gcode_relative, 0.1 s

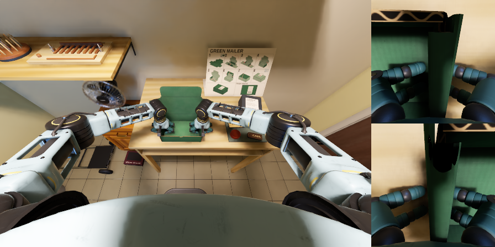R 484 -90 856, 0 -2 -100, 1 100 -2, 24, tips 19 -18 109, 19 22 109, -19 22 109, -19 -17 109. L 483 133 856, 0 1 -100, 0 100 1, 20, tips 19 18 109, 19 -18 108, -19 -17 108, -19 18 109. Base. Head 0 58. Camera 123 0 1524, 53 0 -85, 0 -100 0

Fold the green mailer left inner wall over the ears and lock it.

T1 G91 G1 X-0.2 Y-0.3 Z1.0 A0.0 B0.0 C0.0 S22.3
T2 G91 G1 X0.1 Y-0.1 Z1.1 A0.0 B0.0 C0.0 S21.6
